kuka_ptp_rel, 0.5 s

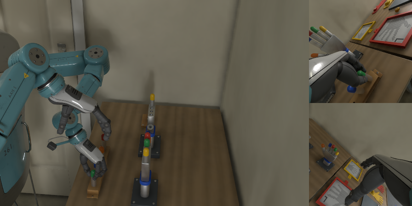R joints 134 45 -75 114 94 -103 70, 437 -174 1210, 0 0 -100, 100 0 0, 96, tips 15 -12 123, 21 106 124, 4 106 125. L joints 109 19 -114 130 44 -75 105, 406 16 877, 0 0 -100, -95 31 0, 10, tips 15 -33 124, 24 -56 126, 6 -59 126. Torso joints 247. Camera 627 -861 1735, -2 85 -53, 100 5 4

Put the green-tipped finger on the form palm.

R: PTP_REL {A1 0.26, A2 -0.12, A3 0.12, A4 -0.25, A5 0.15, A6 -0.19, A7 -0.09}
L: PTP_REL {A1 4.46, A2 1.52, A3 2.35, A4 1.27, A5 5.44, A6 0.58, A7 -1.88}
L: GRIP(0.0)
SET_torso({t1 -1.7})
